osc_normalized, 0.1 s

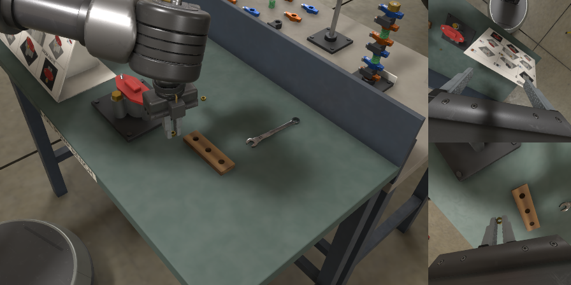R 325 -500 93, 0 0 -100, 84 -54 0, 12. L 457 -8 447, 0 0 -100, 0 100 0, 110. Base. Camera -260 -934 803, 61 34 -72, 50 -86 2

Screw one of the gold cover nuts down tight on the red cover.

[0.048, 0.085, 0.024, -0.001, 0.002, 0.238, 1.00, 0.000, 0.000, 0.000, 0.000, 0.000, 0.000, -1.00, 0.000, 0.000, 0.000]
